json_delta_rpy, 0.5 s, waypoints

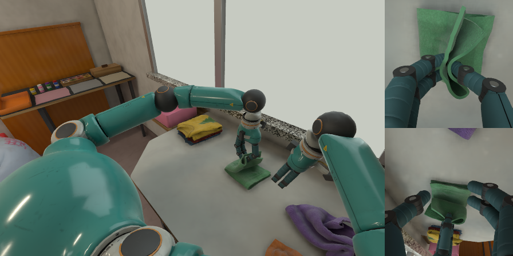R 559 -245 131, 14 33 -94, -99 0 -14, 50, tips 0 -34 145, 12 33 147, -12 33 147. L 575 -88 85, 0 2 -100, -11 -99 -2, 1, tips 0 10 147, 12 -9 148, -12 -8 148. Base. Camera 106 -402 598, 49 67 -56, 77 -63 -8

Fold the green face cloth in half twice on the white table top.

{"right": {"position": {"x": -0.1, "y": 0.1, "z": -0.3}, "thumb": {"thumb_x": 0.0, "thumb_y": -0.2, "thumb_z": 0.0}, "index": {"index_x": 0.0, "index_y": -0.5, "index_z": -0.1}, "middle": {"middle_x": 0.0, "middle_y": -0.2, "middle_z": 0.3}}, "left": {"position": {"x": 7.9, "y": 58.9, "z": 20.0}, "rotation": {"roll": -3.7, "pitch": 0.4, "yaw": 0.0}, "grip": 0.00, "thumb": {"thumb_x": 0.0, "thumb_y": -13.4, "thumb_z": -5.8}, "index": {"index_x": 0.0, "index_y": 9.8, "index_z": -3.9}, "middle": {"middle_x": 0.0, "middle_y": 10.3, "middle_z": -4.1}}}
